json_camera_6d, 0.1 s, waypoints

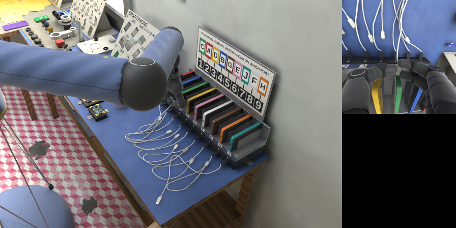R 14 -51 1404, 7 57 82, -58 -64 50, 1, tips 0 -15 159, 15 6 161, -15 12 161. Base. Camera 1001, 1 -75 -66
{"arm": {"position": [0.014, -0.051, 1.404], "rotation": [-0.811, 0.509, -0.288, -0.581, -0.643, 0.498], "gripper": 0.001, "thumb": [0.000, -0.015, 0.159], "index": [0.015, 0.006, 0.161], "middle": [-0.015, 0.012, 0.161]}, "base": [0.000, 0.000, 0.000]}

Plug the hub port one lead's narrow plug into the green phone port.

{"arm": {"position": [0.014, -0.051, 1.404], "rotation": [-0.811, 0.510, -0.287, -0.581, -0.643, 0.499], "gripper": 0.000, "thumb": [0.000, -0.007, 0.154], "index": [0.015, -0.001, 0.156], "middle": [-0.015, 0.003, 0.157]}, "base": [0.000, 0.000, 0.000]}
